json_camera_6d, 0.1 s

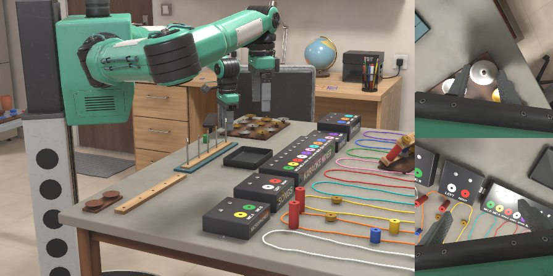R 138 -94 1510, 2 96 27, -12 -27 96, 110. L 73 -46 2111, 1 96 27, -30 -26 92, 45. Base. Camera 569, -2 -96 -27
{"right": {"position": [0.138, -0.094, 1.510], "rotation": [-0.993, 0.053, -0.107, -0.118, -0.268, 0.956], "gripper": 0.110}, "left": {"position": [0.073, -0.046, 2.111], "rotation": [-0.955, 0.094, -0.280, -0.295, -0.257, 0.920], "gripper": 0.045}, "base": [0.000, 0.000, 0.000]}

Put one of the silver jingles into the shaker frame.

{"right": {"position": [0.138, -0.094, 1.510], "rotation": [-0.993, 0.053, -0.108, -0.118, -0.268, 0.956], "gripper": 0.110}, "left": {"position": [0.071, -0.080, 2.092], "rotation": [-0.953, 0.098, -0.288, -0.303, -0.255, 0.918], "gripper": 0.035}, "base": [0.000, 0.000, 0.000]}
